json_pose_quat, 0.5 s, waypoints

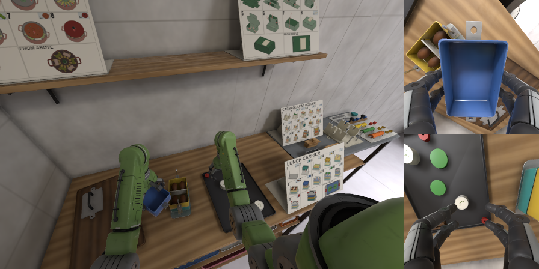R 538 -280 1000, 0 0 -100, 17 99 0, 51, tips 19 -34 147, 18 33 147, -18 34 146, -18 -34 146. L 507 78 1058, 0 1 -100, -64 77 1, 94, tips 18 56 148, 18 -54 147, -18 -54 147, -18 56 147. Base. Camera 115 -29 1693, 72 -25 -65, -32 -95 0
{"right": {"position": [0.538, -0.280, 1.000], "rotation": [0.002, -0.083, -0.997, -0.002], "gripper": 0.051, "thumb": [0.019, -0.034, 0.147], "index": [0.018, 0.033, 0.147], "middle": [-0.018, 0.034, 0.146], "ring": [-0.018, -0.034, 0.146]}, "left": {"position": [0.507, 0.078, 1.058], "rotation": [0.002, -0.342, 0.940, 0.004], "gripper": 0.094, "thumb": [0.018, 0.056, 0.148], "index": [0.018, -0.054, 0.147], "middle": [-0.018, -0.054, 0.147], "ring": [-0.018, 0.056, 0.147]}, "base": [0.000, 0.000, 0.000]}

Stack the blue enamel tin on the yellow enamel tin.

{"right": {"index": [0.018, 0.034, 0.147]}, "left": {"position": [0.535, -0.001, 1.065], "rotation": [0.003, -0.101, 0.995, 0.003], "gripper": 0.079, "thumb": [0.018, 0.034, 0.147], "index": [0.018, -0.017, 0.144], "middle": [-0.018, -0.017, 0.144], "ring": [-0.018, 0.016, 0.142]}}
